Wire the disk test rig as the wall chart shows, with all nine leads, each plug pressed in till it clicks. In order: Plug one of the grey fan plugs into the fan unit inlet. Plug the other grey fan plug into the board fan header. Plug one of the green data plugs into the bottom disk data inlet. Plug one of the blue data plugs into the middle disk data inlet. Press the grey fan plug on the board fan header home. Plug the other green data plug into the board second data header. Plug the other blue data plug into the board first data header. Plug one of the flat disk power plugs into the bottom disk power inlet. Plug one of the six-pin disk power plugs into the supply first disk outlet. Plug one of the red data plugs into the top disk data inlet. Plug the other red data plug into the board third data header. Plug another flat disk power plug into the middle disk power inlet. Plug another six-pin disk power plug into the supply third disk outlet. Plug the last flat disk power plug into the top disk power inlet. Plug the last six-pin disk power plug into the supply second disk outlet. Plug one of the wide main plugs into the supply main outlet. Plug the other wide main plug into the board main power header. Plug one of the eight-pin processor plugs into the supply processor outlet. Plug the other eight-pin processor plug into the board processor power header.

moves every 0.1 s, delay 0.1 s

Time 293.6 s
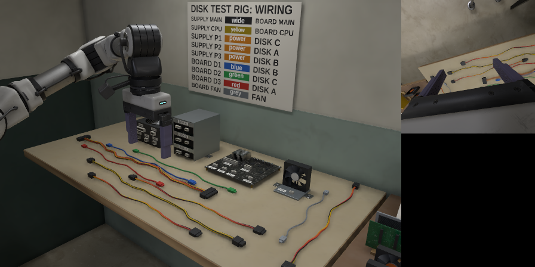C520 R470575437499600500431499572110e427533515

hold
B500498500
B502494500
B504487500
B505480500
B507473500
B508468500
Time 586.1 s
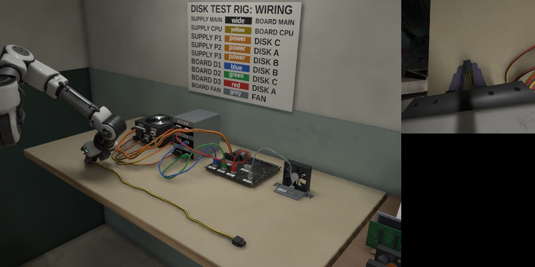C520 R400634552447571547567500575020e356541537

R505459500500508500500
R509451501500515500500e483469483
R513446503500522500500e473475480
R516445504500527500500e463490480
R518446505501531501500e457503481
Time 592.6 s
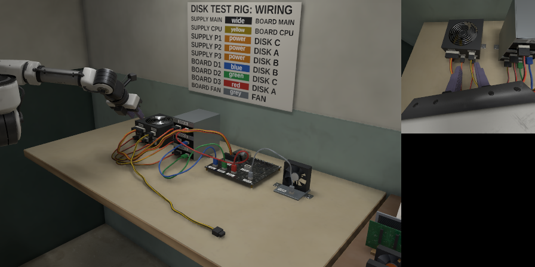C520 R444597570522571567595499470029e341546532

R517487466501464500500
R519490463501464500500e583485517
R520491462501464501500e585480508
R522493461502464501500e586473498
R523493460502464501500e583471488
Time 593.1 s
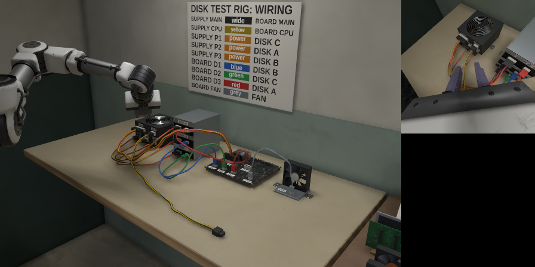C520 R452591553478569569595500530029e379536538

R523495459501465501500e576473481
R522496459500465501500e570472473
R522497459500465501500e564472467
R523497459501465501500e559477464
R523498459500465501500e553484464
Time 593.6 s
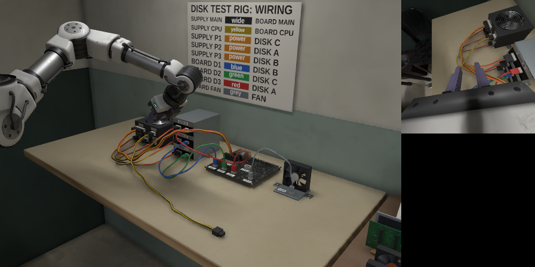C520 R463589532441567546561500579029e413522524

R523499459500465501500e548490465
R523501459500465501500e543494466
R523502459500465501500e538498468
R523503459499464501500e532502473
R522504459499464501500e526506479
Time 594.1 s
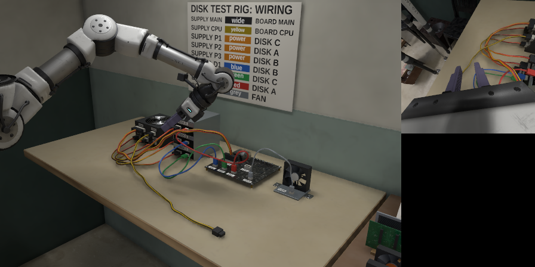C520 R474589512424565503504500600029e434520508

R522505460499465501500e518511491
R522507460499465501500e508519506
R522508461498464501500e499524519
R521509461498464501500e491526527
R521509461498464501500e485523529
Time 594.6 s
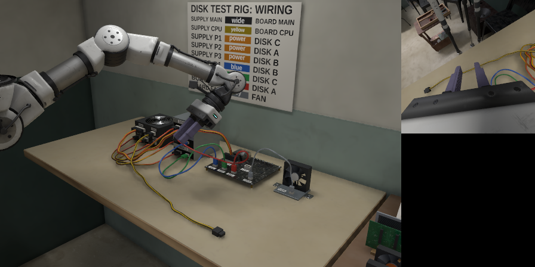C520 R486593492434563458446500584029e438529511

R521510461498464501500e480525532
R521512462498463501500e475526533
R521513463498463500500e472524532
R520515464498464500500e468523530
R520516465498464499500e467526529
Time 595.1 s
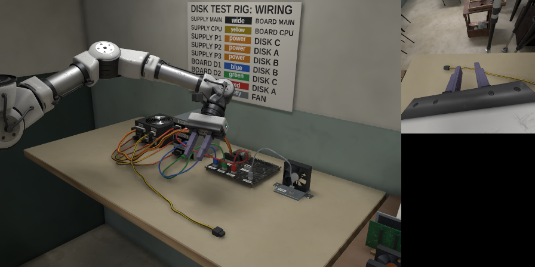C520 R496599473469560427407499538029e427540525

R519520466497464499500e466532528
R519522467497464499500e466535525
R517528470498464499500e469538521
R516532473499465498500e473536516
R512535479499470497500e479528511
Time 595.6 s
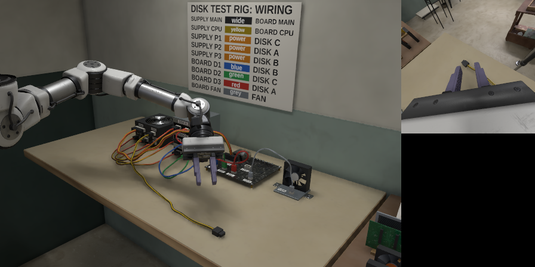C520 R505612457517558421402498478029e413557536

R508534485499476497500
R504529493499483498500
R501522497500490499500
R500513499500496499500
hold
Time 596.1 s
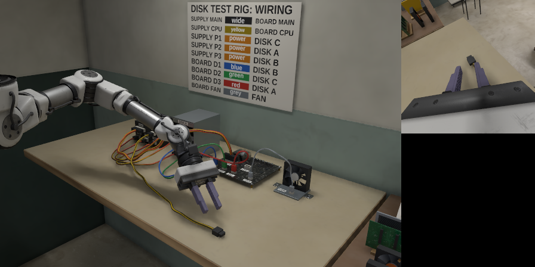C520 R507625452538557427412499453029e410561537

hold
hold
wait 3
R502503493500500500506
R505506486
R507510479500501500500
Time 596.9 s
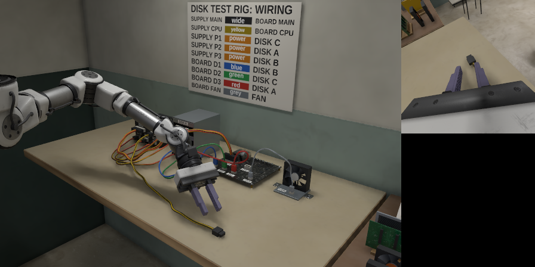C520 R507626451538557427411500454029e412562536

R507512478
R505514481
R504514488501500500500
R503511495
R501507498
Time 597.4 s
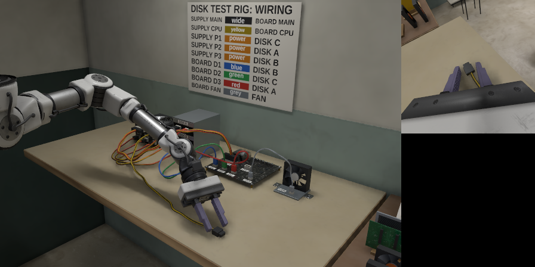C520 R510632442537557427411500454035e419564533

R500504500
hold
hold
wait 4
R500501500500500500465
hold
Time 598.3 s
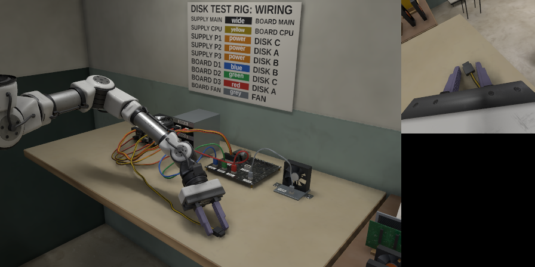C520 R510633442538557427411500454035e419565533

hold
hold
hold
R500501500
hold
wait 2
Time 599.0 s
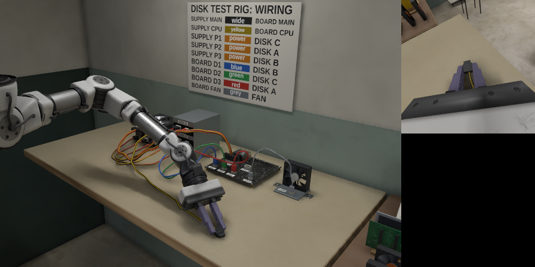C520 R510634442538557427411500454020e419565533

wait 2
R500488500
R498475503501501501500
R494461509504503502500e493463501
R490455517508507504500e490455500
R487450526512511505500e488453498
R486450534515513506500e488465498
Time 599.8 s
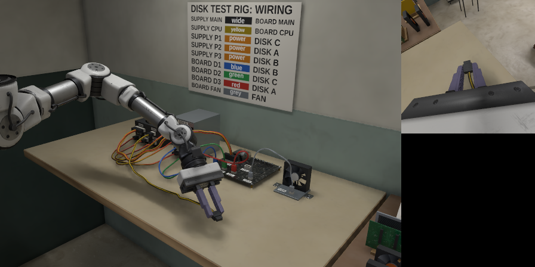C520 R507618447531564430409500460020e416548533

R489453540518515507500e493476497
R494458544521517507500e503483494
R501463548523518506500e513483489
R506467550524519505500e519485486
R510471550525519503500e522486484
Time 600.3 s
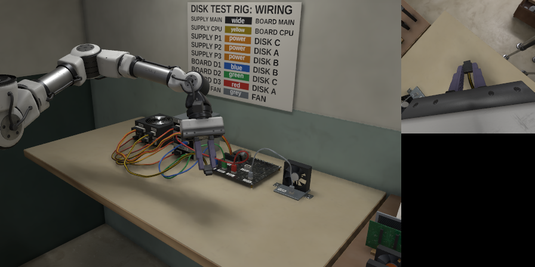C520 R504597468508586450401501486020e417538530

R513475551526519501500e523489484
R516479552527519499500e521490484
R518482552527520498500e518489484
R520486552527520496500e515495488
R522489553527520494500
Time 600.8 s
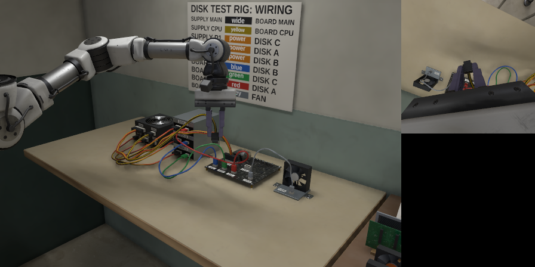C520 R512585493498600490402500520020e426533523

R524495552526520492500
R526500552525520491500e502504501
R528509549524520489500e498512507
R532516548523519488500e495514509
R537524545521518487500e499515507
